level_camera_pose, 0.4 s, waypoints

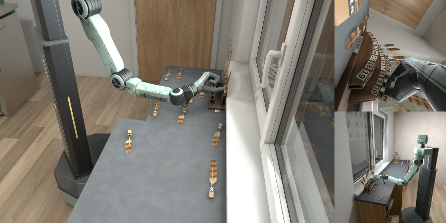R 296 766 1338, 98 17 -7, 14 -50 85, 2, tips 18 41 148, 21 70 151, 8 54 75, -13 51 67. Base. Camera 1643, 0 57 82, 100 -1 0
R574691584598517493514450585002t500500500i500500500m500500500r500500500 B500500500

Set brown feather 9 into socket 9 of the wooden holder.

R572692585598518494515450585004t500498500i500501500
